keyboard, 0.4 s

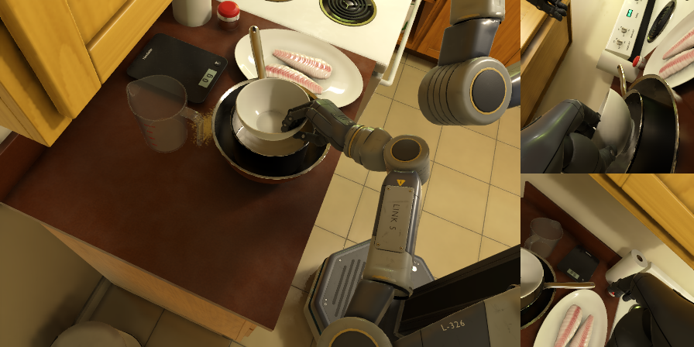R 212 447 633, 0 100 0, -92 0 39, 96, tips 15 -12 123, 21 106 124, 4 106 125, -13 107 122, -28 104 102. L 132 634 424, -58 80 13, 33 38 -86, 0, tips 17 -42 121, 20 -56 123, 3 -51 124, -12 -53 121, -28 -54 109. Camera 802, 8 89 46, 100 -9 0

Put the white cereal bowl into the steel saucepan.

R> s1 L> a2 f25 s4 k11 e4 l9 thumb -1 1 1
